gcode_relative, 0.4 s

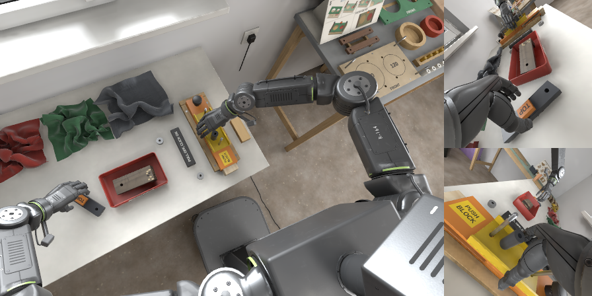R 491 42 62, 8 1 -100, -17 99 0, 81, tips 12 -8 104, 18 86 105, 3 86 105, -11 86 102, -23 81 89. L 410 533 43, 0 0 -100, -53 85 0, 48, tips 13 -9 104, 18 -69 105, 3 -70 105, -10 -70 102, -23 -72 92. Base. Camera 244 231 866, 20 -23 -95, -36 -92 15

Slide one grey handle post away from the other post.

T1 G91 G1 X1.9 Y0.3 Z14.3
T1 M100 (little) -0.9 1.0 -0.8
